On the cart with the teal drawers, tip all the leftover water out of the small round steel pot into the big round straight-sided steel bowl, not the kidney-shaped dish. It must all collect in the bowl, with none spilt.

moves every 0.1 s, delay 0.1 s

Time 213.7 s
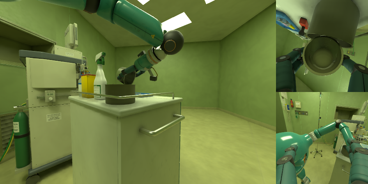C503 R556438265403507523522485596126t500425646i512574647m488574647e604503221 L488490373433538564440524423071t500547645i512457646m488460647e462433334

L494496506493493486500
L493493505493493485500
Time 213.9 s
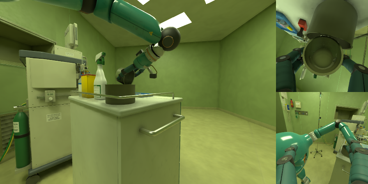C503 R556438265403507523522485596126t500425646i512574647m488574647e604503221 L487490373434547559446524420071t500547645i512457646m488460647e458433334

L493492505493492485500
L493492505493492485500e478499497
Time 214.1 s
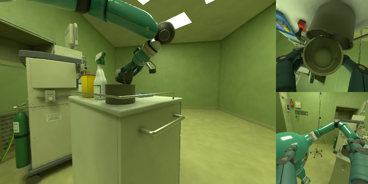C503 R556438265403507523522485596126t500425646i512574647m488574647e604503221 L486489374437558552453525415071t500547645i512457646m488460647e452433334

L493493504494493485500
L493494503495493485500
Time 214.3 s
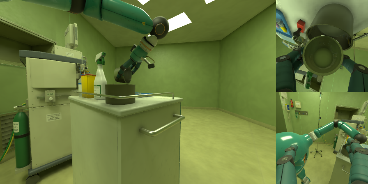C503 R556438265403507523522485596126t500425646i512574647m488574647e604503221 L484488375441567545461526411071t500547645i512457646m488460647e447433334

L493495504495493484500e476510501
L495494505495493484500e477512502
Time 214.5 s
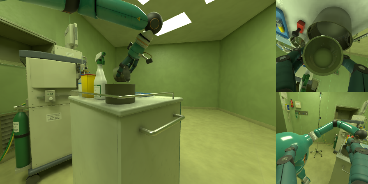C503 R556438265403507523522485596126t500425646i512574647m488574647e605502221 L483487376447576539469526408071t500547645i512457646m488460647e442434334

L499494507495493484500e483508500
L505493509496493484500
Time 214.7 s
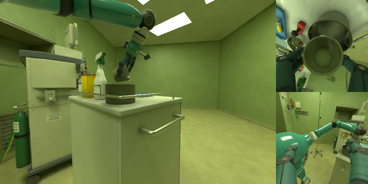C503 R556438265403507524522485596126t500425646i512574647m488574647e604502221 L482486377456583533477525406071t500547645i512457646m488460647e437436334

L508494509497493484500
L508494509497493483500
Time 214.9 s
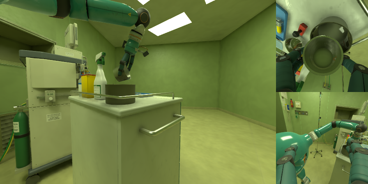C503 R556439265403507523522485596126t500425646i512574647m488574647e604503221 L483485379465589528486524404071t500547645i512457646m488460647e435438334

L507495509498493483500
L507496508498493483500
